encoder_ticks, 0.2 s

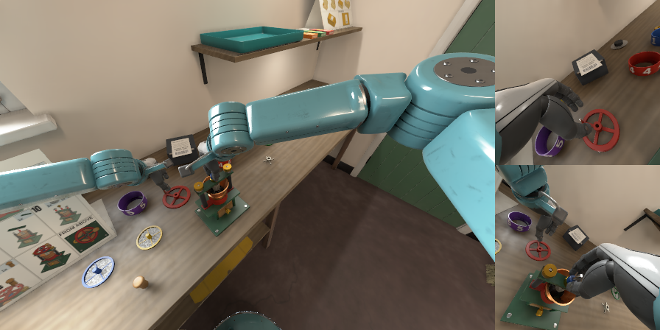R joints 112 7 -101 101 65 -63 75, 474 95 180, -1 2 -100, 87 50 0, 11, tips 15 34 124, 24 60 126, 6 59 125. L joints 85 62 -90 123 38 -77 104, 514 274 94, 11 -18 -98, -85 -53 0, 36, tips 15 -21 124, 23 -72 125, 6 -72 125. Torso joints 265. Base. Head 0 45. Camera 166 0 522, 71 0 -71, 0 -100 0
3327,2124,895,3198,2789,1330,2899,11,15,34,124,24,60,126,6,59,125,3013,2756,1023,3444,2484,1175,3237,36,15,-21,124,23,-72,125,6,-72,125,265,0,0,2048,2048,2560

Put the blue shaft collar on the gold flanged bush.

3327,2125,895,3199,2789,1330,2899,13,15,34,124,24,62,126,6,61,125,3013,2756,1023,3444,2484,1175,3237,36,15,-21,124,23,-72,125,7,-73,125,265,0,0,2048,2049,2560
